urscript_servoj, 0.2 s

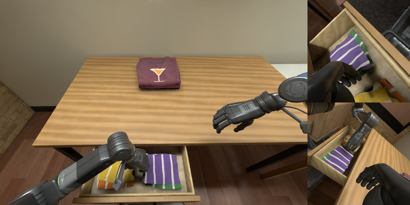R joints 51 80 -49 117 115 -72 -60, 346 -283 943, 0 0 -100, 0 100 0, 54, tips 15 12 125, 21 81 125, 4 81 126, -12 81 122, -28 83 109. L joints 19 28 -51 126 -142 98 154, 255 90 754, 0 39 -92, 0 92 39, 54, tips 15 -12 124, 21 -81 126, 4 -81 125, -13 -81 122, -28 -83 109. Torso joints 285. Base. Head 0 46. Camera 110 1 1375, 65 0 -76, 0 -100 0
servoj([0.8979, 1.3911, -0.8595, 2.0406, 2.0018, -1.2588, -1.0450]) # right
rq_move(112) # right
set_thumb([0.015, 0.012, 0.125]) # right
set_index([0.021, 0.081, 0.125]) # right
set_middle([0.004, 0.081, 0.126]) # right
set_ring([-0.012, 0.081, 0.122]) # right
set_little([-0.028, 0.083, 0.109]) # right
servoj([0.3252, 0.4860, -0.8912, 2.1989, -2.4814, 1.7067, 2.6890]) # left
rq_move(113) # left
set_thumb([0.015, -0.012, 0.124]) # left
set_index([0.021, -0.081, 0.126]) # left
set_middle([0.004, -0.081, 0.125]) # left
set_ring([-0.013, -0.081, 0.122]) # left
set_little([-0.028, -0.083, 0.109]) # left
set_torso([0.285])
set_base([0.000, 0.000, 0.0000])
set_head([-0.0002, 0.7994])

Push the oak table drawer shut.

rq_move(111) # right
set_thumb([0.015, 0.012, 0.124]) # right
set_middle([0.004, 0.081, 0.125]) # right
set_little([-0.028, 0.082, 0.109]) # right
servoj([0.3670, 0.4660, -0.8594, 2.2643, -2.4267, 1.8034, 2.7332]) # left
rq_move(112) # left
set_index([0.021, -0.081, 0.125]) # left
set_ring([-0.013, -0.082, 0.122]) # left
set_base([0.000, 0.000, -0.0004])
